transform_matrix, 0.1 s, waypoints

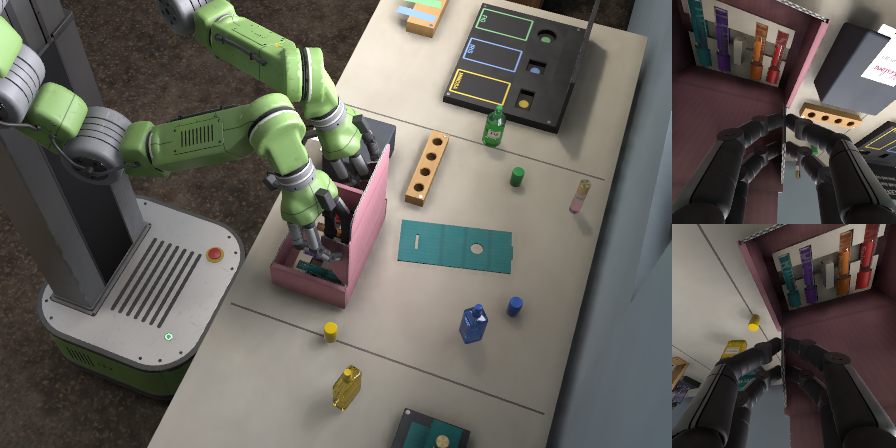R 585 -143 956, 41 -12 -91, 27 96 0, 0, tips 18 -8 146, 18 6 146, -18 7 146, -18 -7 146. L 583 24 956, 40 12 -91, -28 96 0, 0, tips 18 7 146, 18 -7 146, -18 -8 146, -18 6 146. Base. Camera 852 -795 2094, -20 51 -83, 93 37 0
right matrix: -0.874 0.265 0.407 0.585 0.239 0.964 -0.115 -0.143 -0.423 -0.003 -0.906 0.956; gripper: 0.000; thumb: 0.018 -0.008 0.146; index: 0.018 0.006 0.146; middle: -0.018 0.007 0.146; ring: -0.018 -0.007 0.146
left matrix: -0.873 -0.277 0.402 0.583 -0.250 0.961 0.120 0.024 -0.419 0.004 -0.908 0.956; gripper: 0.000; thumb: 0.018 0.007 0.146; index: 0.018 -0.007 0.146; middle: -0.018 -0.008 0.146; ring: -0.018 0.006 0.146
base: 0.000 0.000 0.000

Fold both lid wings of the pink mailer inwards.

right matrix: -0.867 0.299 0.399 0.584 0.273 0.954 -0.122 -0.140 -0.417 0.003 -0.909 0.957; thumb: 0.018 0.003 0.141; index: 0.018 -0.008 0.139; middle: -0.018 -0.009 0.138; ring: -0.018 0.009 0.138
left matrix: -0.871 -0.284 0.401 0.583 -0.257 0.959 0.122 0.023 -0.419 0.003 -0.908 0.955; thumb: 0.018 -0.005 0.141; index: 0.018 0.009 0.138; middle: -0.018 0.008 0.139; ring: -0.018 -0.011 0.138
